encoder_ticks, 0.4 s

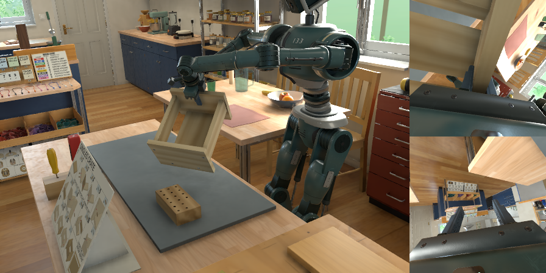R joints 41 91 -67 97 21 -40 89, 470 -631 211, 64 -51 -57, 62 78 -1, 66. L joints 97 6 -107 49 -38 83 -6, 524 -29 299, -37 -46 -81, -55 -59 59, 18. Torso joints 472. Base. Camera 982 1419 737, -29 -88 -37, -94 33 -5
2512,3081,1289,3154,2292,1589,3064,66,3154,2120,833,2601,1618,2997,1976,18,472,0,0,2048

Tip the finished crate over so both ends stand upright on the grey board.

2511,3084,1288,3156,2288,1592,3070,66,3177,2051,780,2606,1511,2999,1897,0,472,0,0,2048
